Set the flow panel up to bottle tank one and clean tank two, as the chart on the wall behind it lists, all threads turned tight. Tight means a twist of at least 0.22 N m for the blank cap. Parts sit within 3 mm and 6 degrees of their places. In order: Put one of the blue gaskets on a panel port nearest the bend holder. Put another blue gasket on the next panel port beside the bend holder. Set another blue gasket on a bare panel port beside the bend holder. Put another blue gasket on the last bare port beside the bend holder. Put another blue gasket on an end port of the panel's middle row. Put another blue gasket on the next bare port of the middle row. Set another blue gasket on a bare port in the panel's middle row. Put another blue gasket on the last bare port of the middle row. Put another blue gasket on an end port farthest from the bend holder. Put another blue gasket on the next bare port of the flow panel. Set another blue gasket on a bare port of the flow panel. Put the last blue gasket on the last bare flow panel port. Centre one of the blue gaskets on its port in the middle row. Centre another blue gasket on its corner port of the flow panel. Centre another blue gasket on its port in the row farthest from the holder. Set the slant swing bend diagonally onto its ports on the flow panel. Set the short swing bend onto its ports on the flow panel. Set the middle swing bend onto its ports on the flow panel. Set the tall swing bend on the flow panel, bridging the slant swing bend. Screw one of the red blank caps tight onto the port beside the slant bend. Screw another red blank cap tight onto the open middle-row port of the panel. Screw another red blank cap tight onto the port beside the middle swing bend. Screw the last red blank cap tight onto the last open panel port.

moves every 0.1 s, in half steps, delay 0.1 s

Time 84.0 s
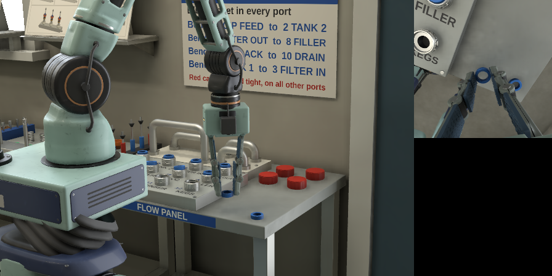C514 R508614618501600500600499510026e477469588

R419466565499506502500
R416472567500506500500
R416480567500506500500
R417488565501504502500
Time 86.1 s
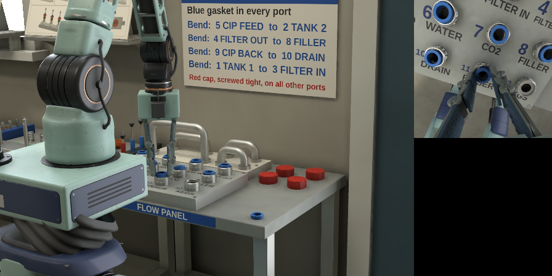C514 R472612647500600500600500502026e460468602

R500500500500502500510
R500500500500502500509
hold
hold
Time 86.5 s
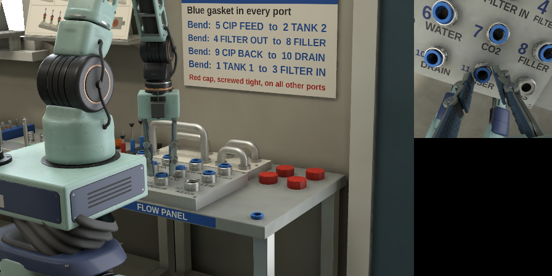C514 R472612647500600500600500502036e460468602

R502492499
R505480497
R519472484
R547470463500504500503
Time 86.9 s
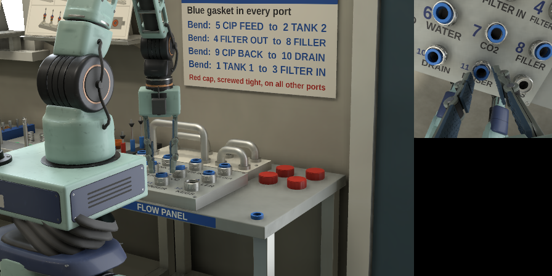C514 R473610647500600500600500502036e459467600

R571476444500510500500
R580488438500512500500
R585500436498514499500
R583506435498516499500
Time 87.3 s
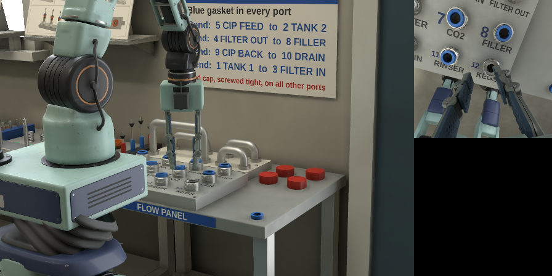C514 R488605635500600501600500494039e460464591

R586510434498516499500
R585514436501514498500
R585520436501514498500e550514482
R583524437498514499500
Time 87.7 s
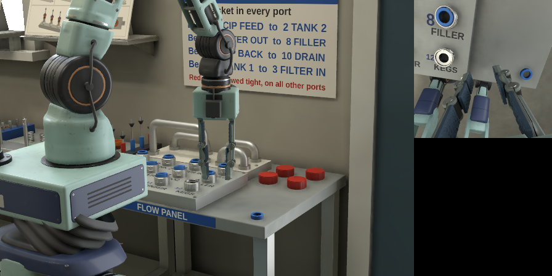C514 R509609618499600501598501482039e471466586

R580530438498514499500
R573538445501512498500
R554538459501508498500
R531536477
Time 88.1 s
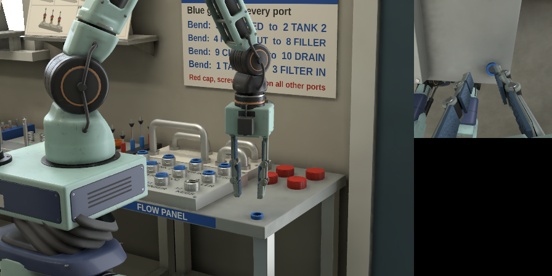C514 R524615607499600501596501473039e481470584

R510526492
hold
R500500500
hold
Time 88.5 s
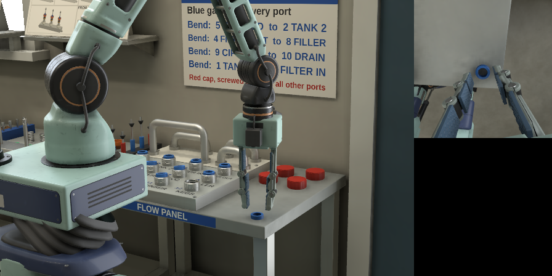C514 R526620605500600500596500473039e487474584

hold
R500510500
R500522500
R500524500
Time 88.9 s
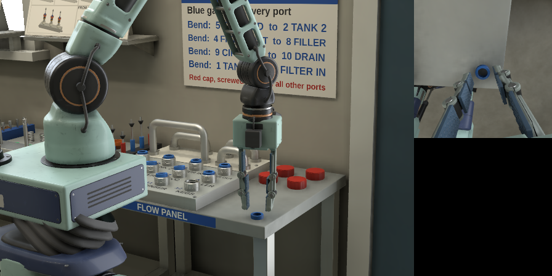C514 R526621605500600500596500473039e487474585

R500518500
R500510500
R500506500
hold
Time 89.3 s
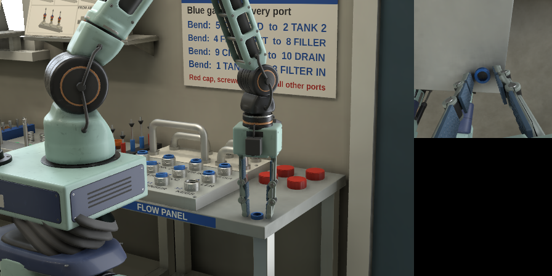C514 R526625605500600500596500473039e490477586

hold
R500500500500500500461
hold
hold
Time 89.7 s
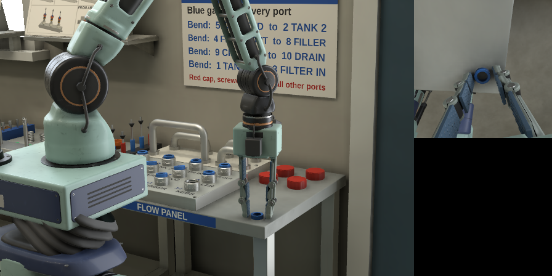C514 R526625605500600500596500473027e490477586

hold
hold
hold
R500498500
R498488501
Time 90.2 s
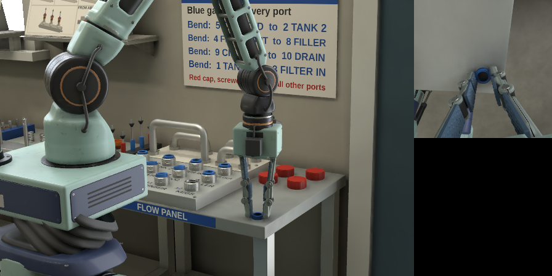C514 R526625605500600500596500473025e490477586

R495476505
R479462517
R461450531
R445450545
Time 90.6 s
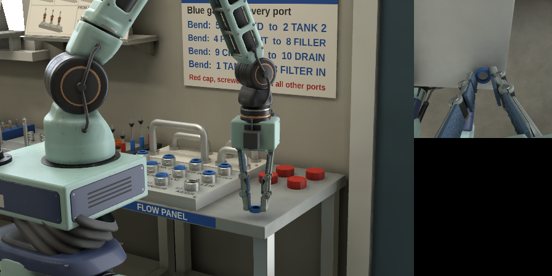C514 R523618607500600501596500473025e482471586

R436458553
R433466557
R431472558
R428478560
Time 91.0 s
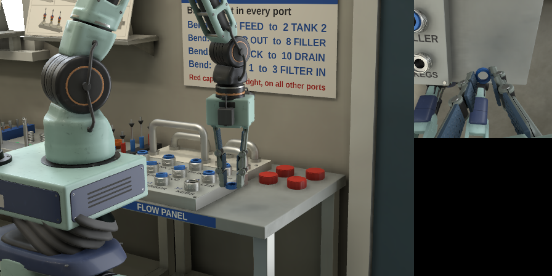C514 R511610618500600500596500473025e472467588

R426484561
R431498556500500500500
R442512547
R463520532
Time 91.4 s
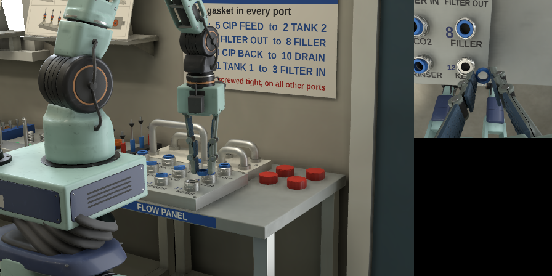C514 R495607631501600500596499473025e464465591

R484522514
R497514503
hold
hold
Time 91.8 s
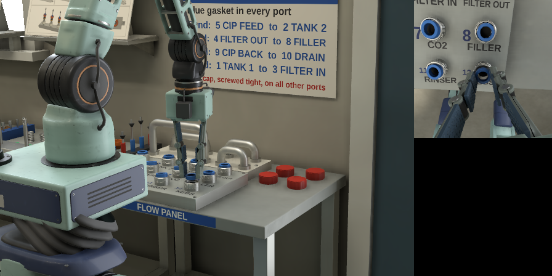C514 R490611635500600500596500473025e464466596

hold
hold
R500502500
R500504500
R500506500
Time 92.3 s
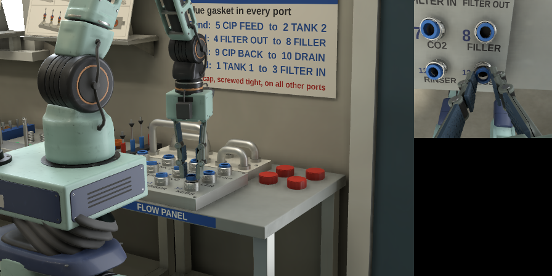C514 R490611635500600500596500473025e464467596

R500506500
R500508500
R500508500
hold
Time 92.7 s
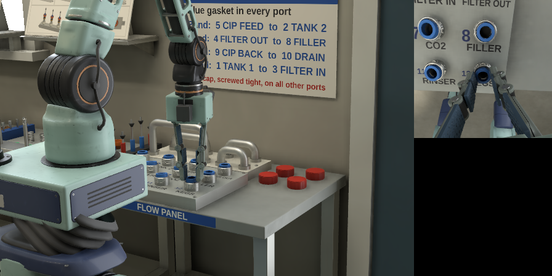C514 R490613635500600500596500473025e465467597

hold
hold
R500500500500500500511
hold
hold
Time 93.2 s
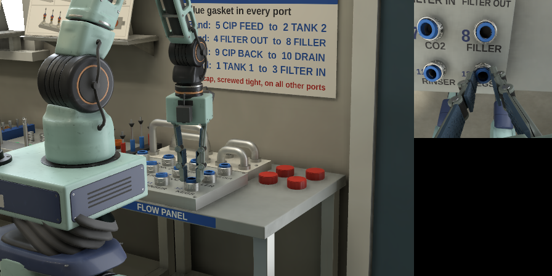C514 R490613635500600500596500473033e465467597

hold
R500494500
R498484501
R490472514
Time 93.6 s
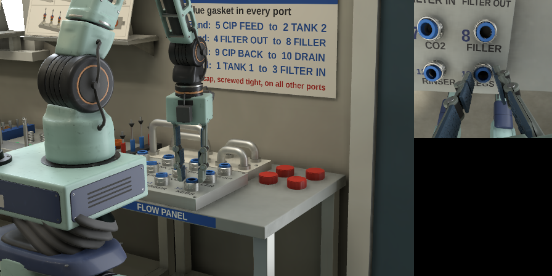C514 R490612635500600500596500473036e464467596

R478460536
R465460555
R453468568
R449480575
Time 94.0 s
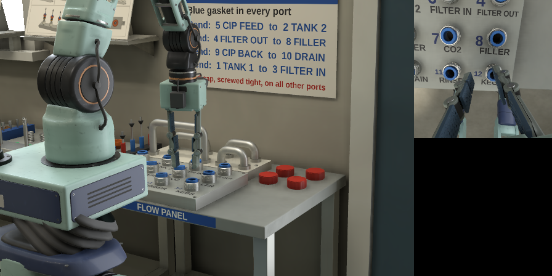C514 R484604644500600500596500473036e459465596

R448488579
R447494581
R448500579
R449510575
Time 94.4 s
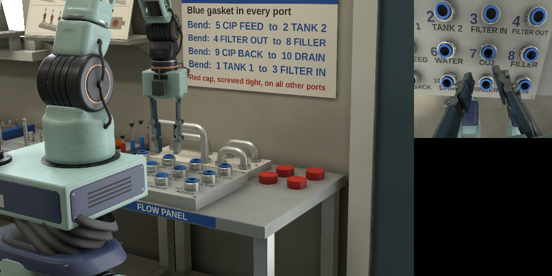C514 R473601662500600500596500473036e456468605

R455522567
R469528548
R483528526
R496520507
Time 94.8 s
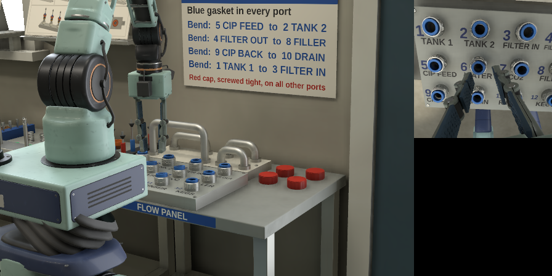C514 R464606675500600499596500473036e456473615

hold
R500502500
hold
hold
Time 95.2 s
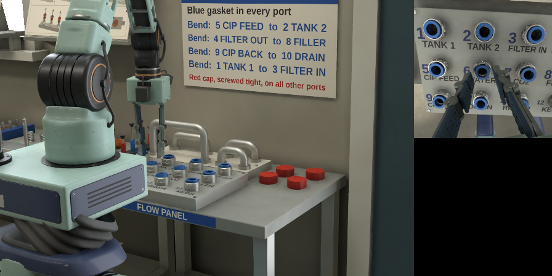C514 R464608675500600500596500473036e456474615

R500510500
R500520500
R500522500
R500518500
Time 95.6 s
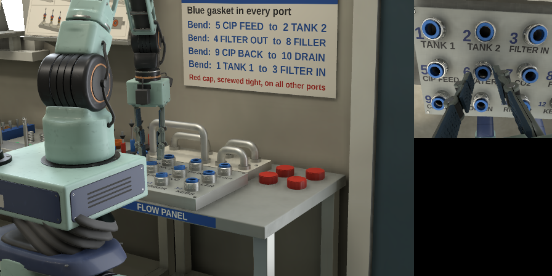C514 R464611675500600500596500473036e456475617

R500510500
R500504500
R500502500
R500502500500500500489
